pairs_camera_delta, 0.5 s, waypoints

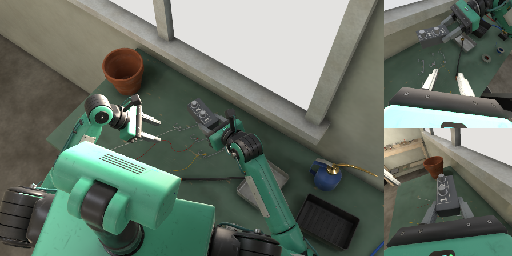R 56 -19 1386, -48 -37 79, 81 -52 25, 50. L -113 11 1343, 74 30 61, 4 88 -48, 50. Base. Camera 1409, -4 -49 -87

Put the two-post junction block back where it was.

R: position x=-87 y=-40 z=+77 rotation rx=-0.2 ry=-3.9 rz=-7.1 grip=-10 | L: position x=-80 y=-22 z=-1 rotation rx=+0.0 ry=+1.6 rz=-2.2 | base forward=+0 left=+0 turn_left=+0.0
